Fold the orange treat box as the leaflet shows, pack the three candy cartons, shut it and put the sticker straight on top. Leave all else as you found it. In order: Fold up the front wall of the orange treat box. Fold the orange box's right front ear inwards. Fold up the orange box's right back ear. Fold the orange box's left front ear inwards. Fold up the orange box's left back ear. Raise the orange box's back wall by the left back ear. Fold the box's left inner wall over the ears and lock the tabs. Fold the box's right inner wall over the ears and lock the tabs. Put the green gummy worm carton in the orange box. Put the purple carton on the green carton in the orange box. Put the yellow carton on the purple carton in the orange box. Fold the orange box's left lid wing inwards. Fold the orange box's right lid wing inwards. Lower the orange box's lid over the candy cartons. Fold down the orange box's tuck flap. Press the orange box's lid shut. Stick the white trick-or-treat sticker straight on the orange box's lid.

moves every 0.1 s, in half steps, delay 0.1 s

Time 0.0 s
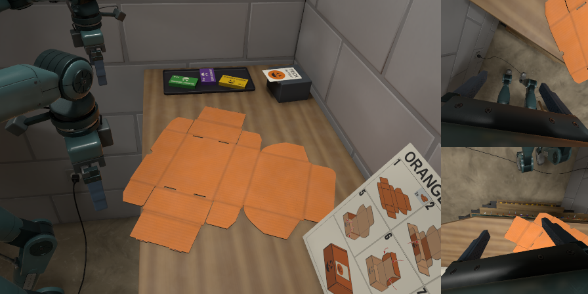C541 R448618359500600499457501590110e412552294 L422623465501600500542500409110e362584506

hold
R500494500 L500494500
R500482500e500482500 L500482500e500482500
R500466500e500464500 L500466500e500464500
R500454500e500456500 L500454500e500456500
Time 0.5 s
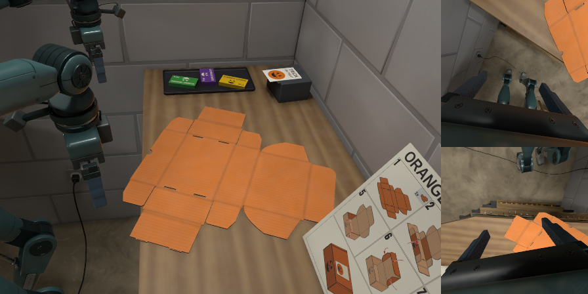C541 R448615359500600500457501590110e412550294 L422620465501600500542500409110e362582506

R500450500e497456499 L500450500e500454500
R500454500e498458501 L500454500e500458500
R500460500e500460500 L500460500e500460500
R500462500e500460500 L500462500e500460500
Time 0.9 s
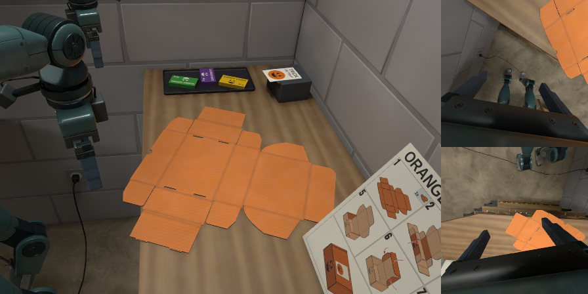C541 R448604359500600499457501590110e412541294 L422609465501600500542500409110e362572506

R500468500e502462499 L500468500e500464500
R500482500e504474500 L500482500e499476503
hold
hold
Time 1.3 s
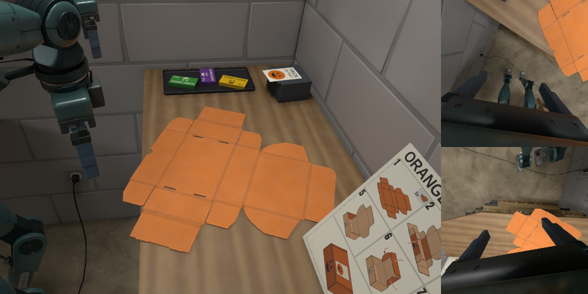C541 R448599359500600500457501590110e412533294 L422604465501600500542500409110e362565506

hold
hold
hold
B503500495
R500500500 B509499485
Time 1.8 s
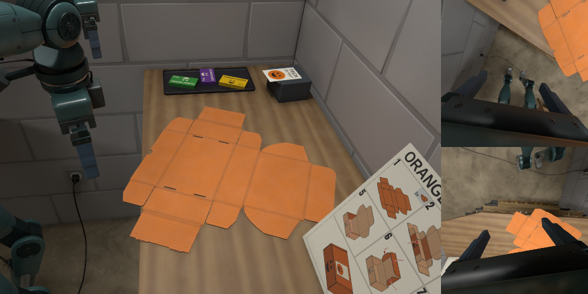C541 R448599359500600499457501590110e412533294 L422604465501600500542500409110e362565506

B517499471
B526498458
B533497447
B538496438
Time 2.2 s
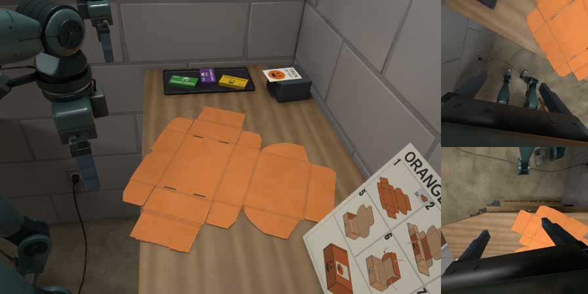C541 R451599352501600499465501594110e411533290 L434604460501600500535500406110e378565505

B540495432
B543495428
B543495428
B542495429
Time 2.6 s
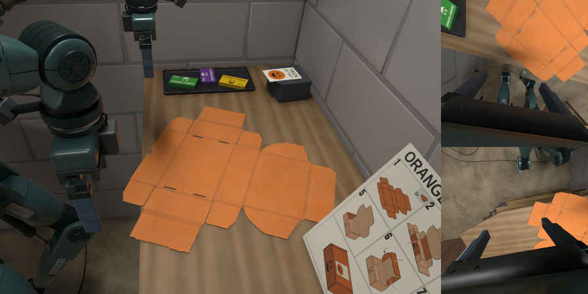C541 R459599333500600499485501599110e407533281 L465604442501600500515500401110e419565498

B540495433
B536496441
B530497450
B523498461
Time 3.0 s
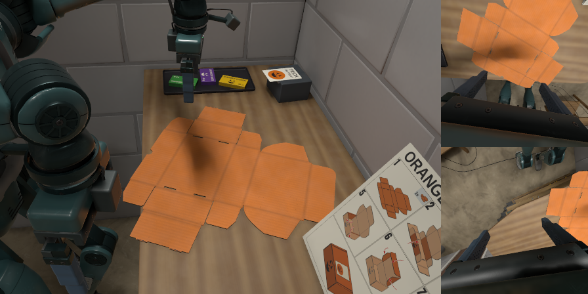C541 R463599313500600500505500600110e401533272 L491604418501600500494500400110e457565483

B515499474
B507499488
hold
hold
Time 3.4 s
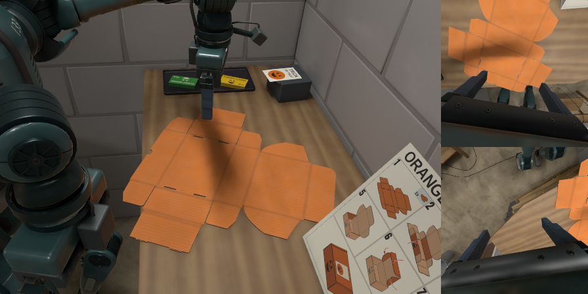C541 R463599304500600500514500599110e398533269 L500604406501600500486500401110e472565474

hold
hold
hold
hold
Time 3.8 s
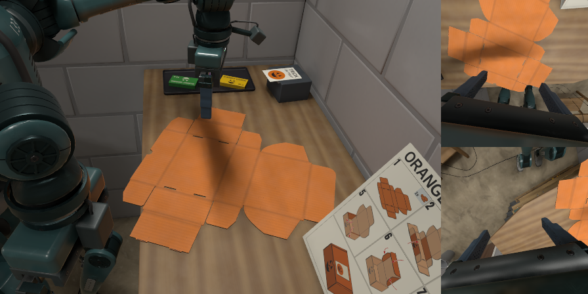C541 R463599304500600499514501599110e398533269 L500604407501600500486500401110e472565474

hold
R499500498
R497500495500504500500
R494502487502512499500
R488504481502518499500
R483504475504524498500
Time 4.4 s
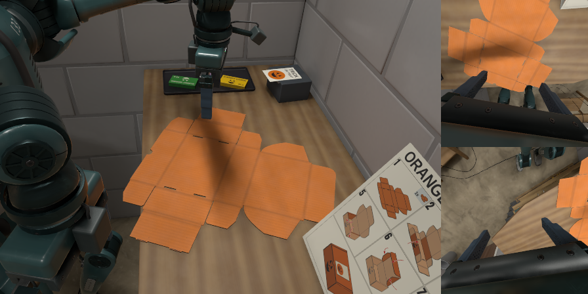C541 R463599303500600500518500598110e397534268 L500604407501600500486500401110e472565474

R479508470504530500500
R475512468506534499500
R472518469507538501500e458534478
R469524473510542502500e456538479
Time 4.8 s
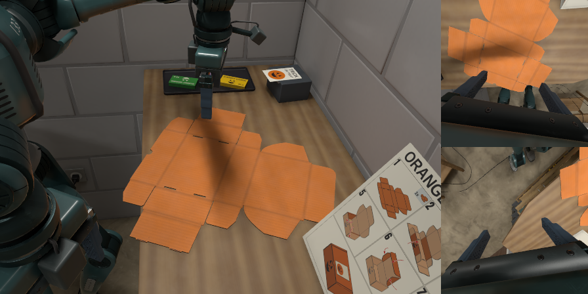C541 R458601297502600503539496592110e389539264 L500604407501600500486500401110e472565474

R468528480513544503500
R469534491516544505500
R472540503517544507500
R474544515518544509500e476580478
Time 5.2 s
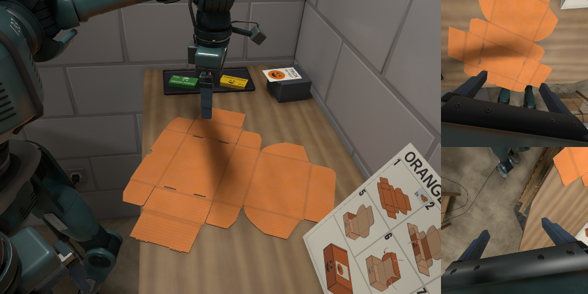C541 R451607292502599513567489573110e380551259 L500604407501600500486500401110e472565474

R479546530521540510500e488596479
R486546545521536512500e502590486
R492544560518532513500e516590492
R494540574516528514500e533592495
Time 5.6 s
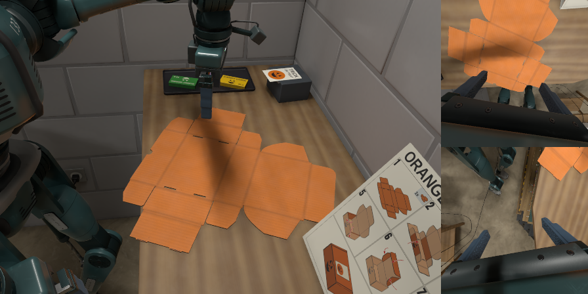C541 R447617298501596528587485547110e377569255 L500604407501600500486500401110e472565474

R499534583517522516500e546586502
R503524592512516516500e563576507
R500518598508512516500e573568513
R498510599503508514500e583558519
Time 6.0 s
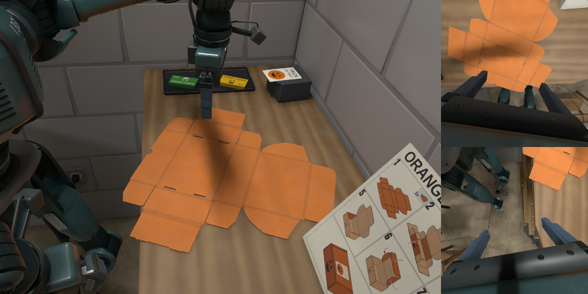C541 R446625316496592538595492530110e387588255 L500604407501600500486500401110e472565474

R494506597499504512500e588542524
R491502589493502508500e592524528
R486498580489502505500e593508534
R482498571487500504500e589500536
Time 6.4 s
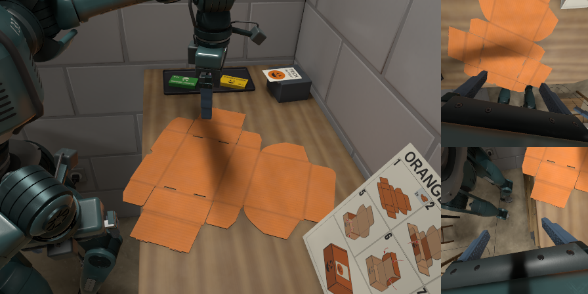C541 R445627337489592537597501526110e407598260 L500604407501600500486500401110e472565474

R479498562483500502500e587490540
R480500550481500498500e579482543
R481502538479500495500e571472541
R483502529479500493500e565468541
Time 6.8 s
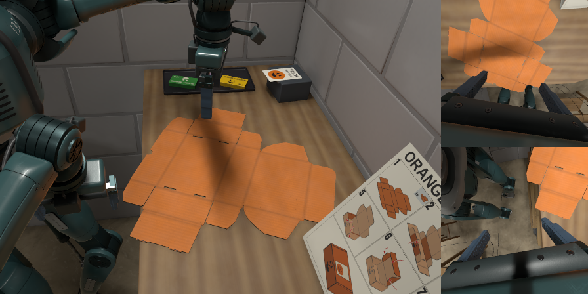C541 R441626351489596525597505525110e426596269 L500604407501600500486500401110e472565474

R486502521480500492500e555468540
R487502515483502493500e545466533
R489504510485502492500e537468531
R494502505488500493500e528472524
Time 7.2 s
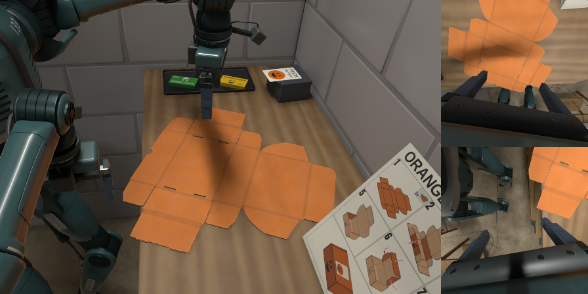C541 R438627356494599510597503524110e439589277 L500604407501600500486500401110e472565474

R495502503488500495500e522478518
R496502500491502495500
hold
R500500500499500498500
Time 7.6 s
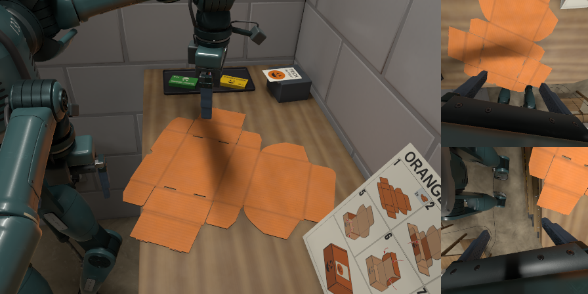C541 R437628356499600501597500523110e444584282 L500604407501600500486500401110e472565474

hold
hold
R502506517500504500492 L500520518
R503512532500508500483 L498544537503500501494
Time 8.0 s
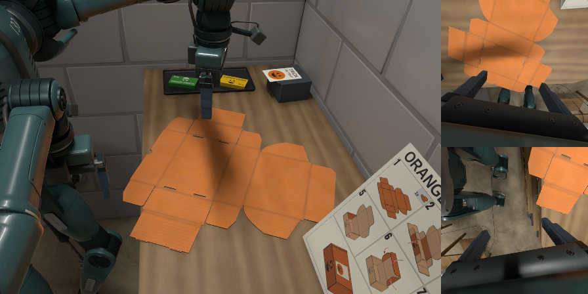C541 R437628356500600500597500523110e444584283 L500604407501600500486500401110e472565474

R503514541500510500500 L497564553505500502500
R503514541500512500483e528504542 L497572562507500501493
R504516549500514500500e531504554 L496578564507498501500
R507520559500516500481 L495580567506498499496
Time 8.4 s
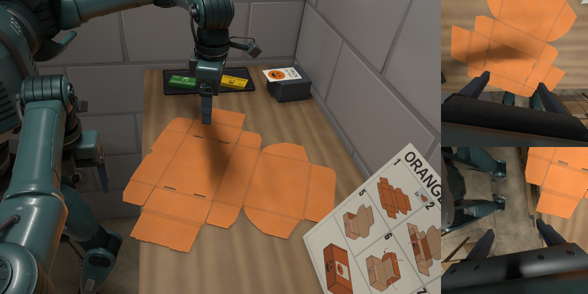C541 R438631364500600500599500515084e450586291 L499616417500600503486503401100e469571483

R505522564501516502500 L496582569504502500500
R505520564500518500481 L499580570504504503496
R505520564500518500500 L503582570502506504500
R505522564500516500480 L509584563499510503500
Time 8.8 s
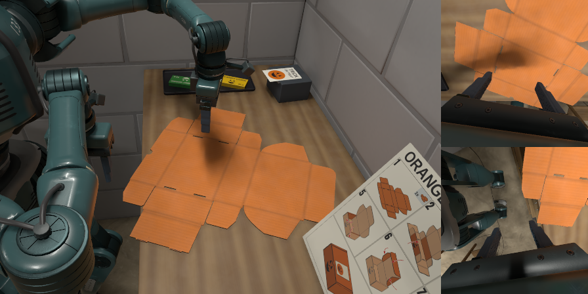C541 R439635378500600500600500502056e457588306 L499634433499600507485507401092e462579493

R505522564502516499500 L515590530496512502500
R507522564502518499480 L520590495495512503500
R507522564500518500500 L519580480493510504500e517526476
R505522564500518500481 L516564483494508501500
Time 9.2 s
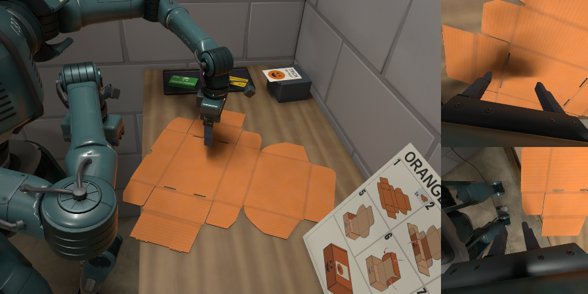C541 R441640392500600500599500489027e460592321 L502654440497600505477504403092e459586495

R505520564500518500500 L510544493496506500500
R507526564502516499487 L504530500496504500500
R512548561502514499500 L503516501
R519572553500510500500 L501510502500502500500
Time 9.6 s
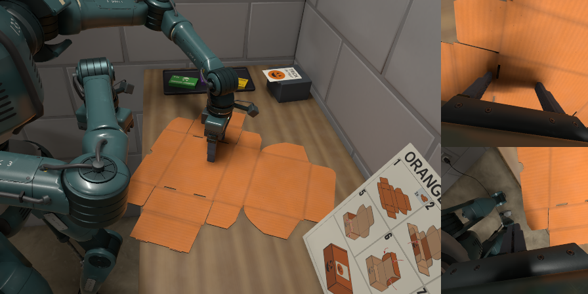C541 R442645407500600500597500476000e460594335 L504664438497600501472500404091e461590493

R521582539
R517576521 L501510502
R509556509502500499500
R504536503
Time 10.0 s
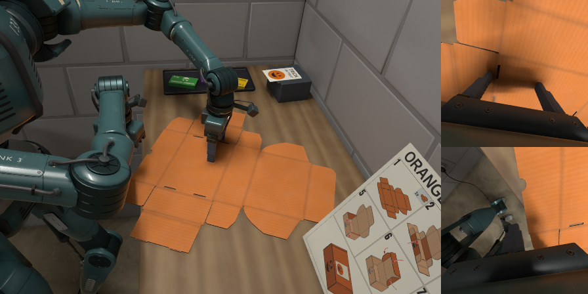C541 R446662415500600499596500471000e458602342 L504664438497600501472500404091e461590493

R503516501
hold
R502500499
hold
R504500498 L501512502
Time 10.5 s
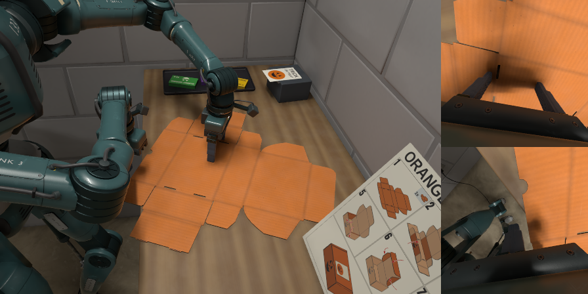C541 R446666415500600500596500471000e457604342 L504664438497600501472500404091e461590493

R513500496 L496516502
R521500494 L493522504
R521502494 L491522504
R518504496
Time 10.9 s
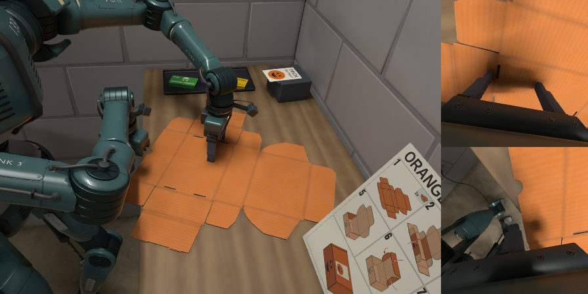C541 R449666414500600500596500471000e457603341 L504664438498600501472500404091e461590493

R513504498
R509500500
R511492499
R511480499
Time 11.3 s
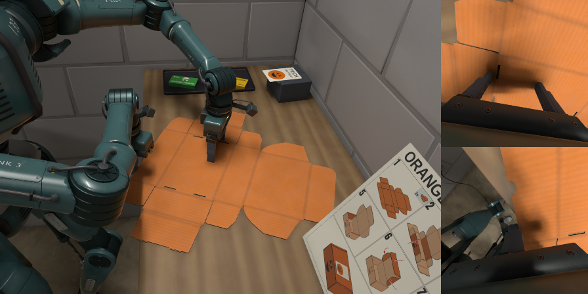C541 R450667414500600500596500472000e457603340 L504664438499600500472500404091e460590493

R511472499
R513470498
R515468499501502497500
R517466498502500495500
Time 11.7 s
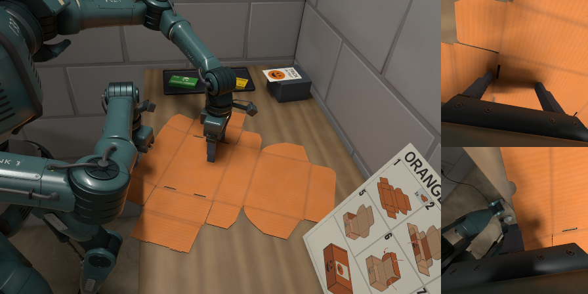C541 R451662414499600500596501471000e458601340 L504664438499600500472500404091e460590493

R522464496505500493500
R529464495508500489500
R537466493507500488500
R542470490507500488500
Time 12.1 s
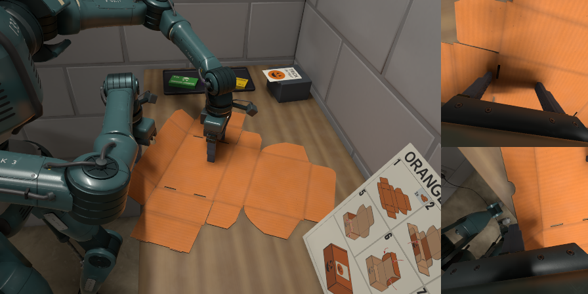C541 R454655413503600503596498471000e460597337 L504664437499600500472500404091e460590493

R547476488509500487500
R554482487509498487500
R557492485509498487500
R556502483509500487500
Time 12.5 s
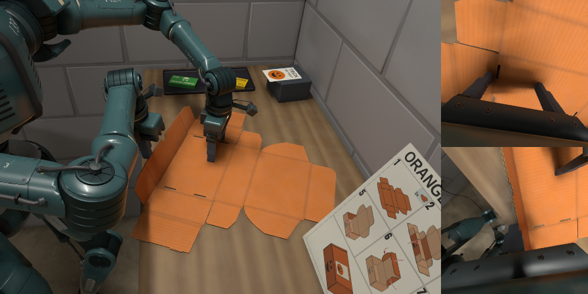C541 R463649410513599510595491472000e461593330 L504664437499600500472500404091e460590493

R556514483509500487500
R553524485507498488500
R545532487507498488500
R535536489505498488500
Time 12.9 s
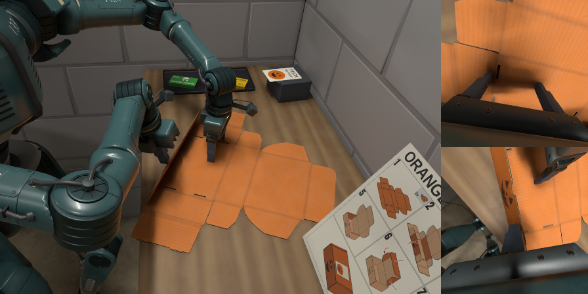C541 R474650407522596517594483472000e460594323 L504664437499600500472500404091e460590493

R527540491504500494500
R521540494
R517542494
R515548495
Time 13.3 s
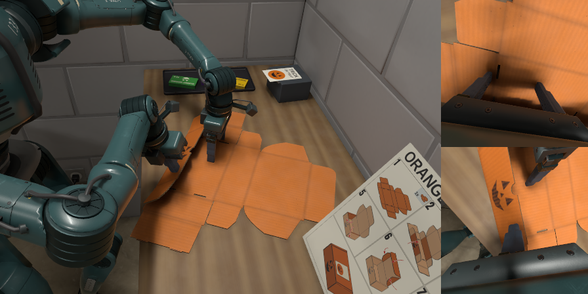C541 R479655405527594521594479472000e459597320 L504664437499600500472500404091e460590493

R513546496
R512546496
hold
R505536497
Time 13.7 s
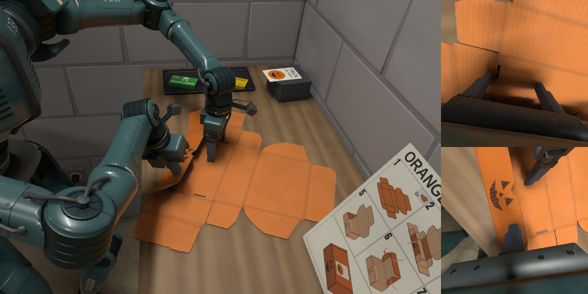C541 R480657405528594521593478472000e459597320 L504664437500600500472500404091e460590493

R494514501
R475488508
R442468518498500510500 L491522504
R416462524499500516512
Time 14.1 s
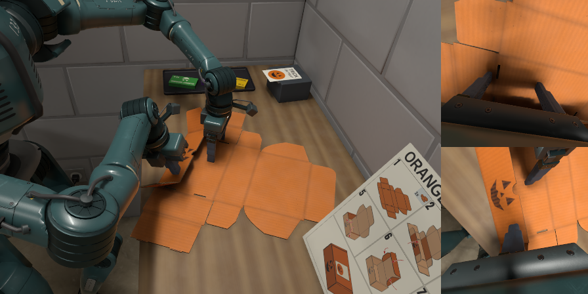C541 R478655405528594520593478471000e459597321 L504664437499600500472500404091e460590493

R410476520499500521500
R411496510500500522524
R418508496500500522500
R430512481500500518516
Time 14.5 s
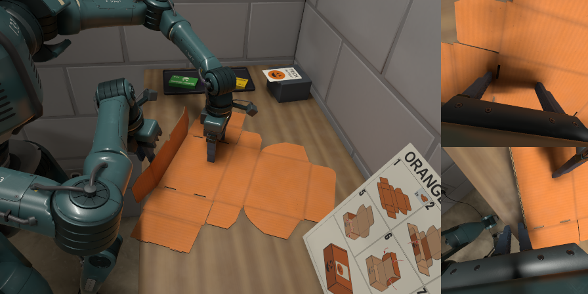C541 R462650409517597520595489471016e459597324 L504664437499600500472500404091e460590493

R447512460501500511500
R459512444501500506505
R475510450
R486508467498500501500
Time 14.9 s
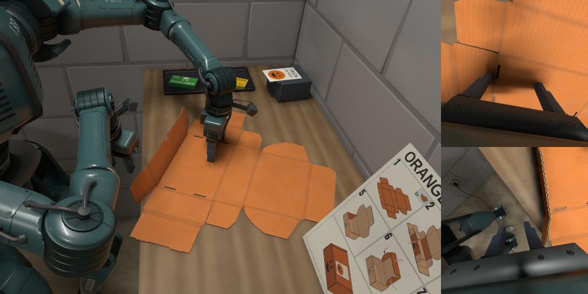C541 R447652403506598520596500471040e457601317 L504664437499600500472500404091e460590493

R495504485
hold
hold
hold
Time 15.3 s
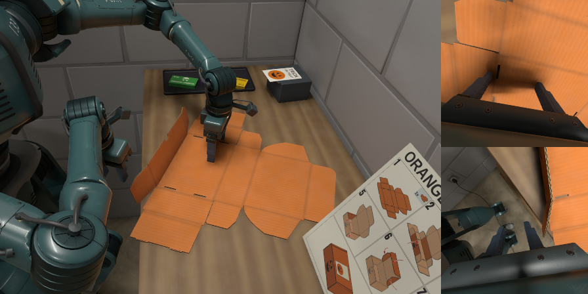C541 R444653397506598520596500471040e456601313 L504664437499600500472500404091e460590493

hold
hold
R504502503
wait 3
R512502488500500500512 L493524504
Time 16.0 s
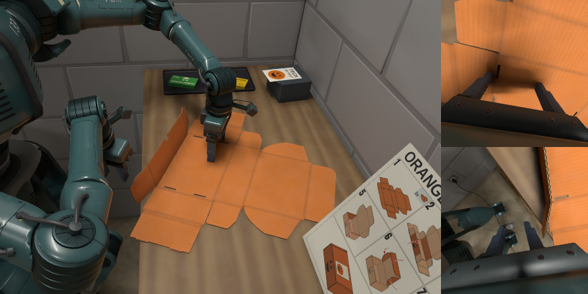C541 R444654397506598520596500471040e456601313 L504664437499600500472500404091e460590493

R527504473500500500520 L493526504
R545504469
R558502473
R571502485
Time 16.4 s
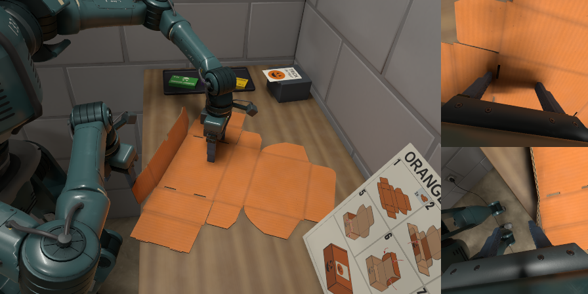C541 R449654392506598520596500471060e455600307 L504664437499600500472500404091e460590493

R578502499
R569502522
R558502540
R542500553
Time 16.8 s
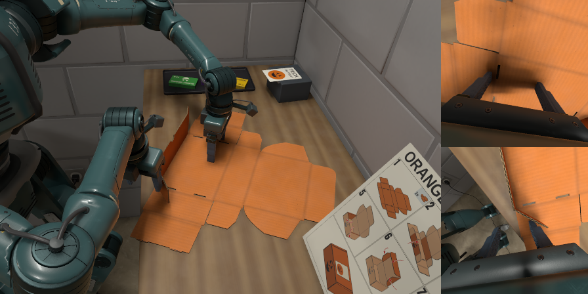C541 R464654392506598520596500471060e455598307 L504664437499600501472500404091e460590493

R527500558500500500496
R510502555
R502502546500500500480
R501502529
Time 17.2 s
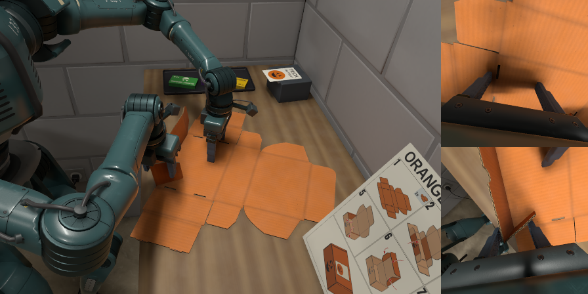C541 R470654404505598520596501471056e458598319 L504664437499600501472500404091e460590493

R501502515502500499475
hold
R504502503500500500500
hold
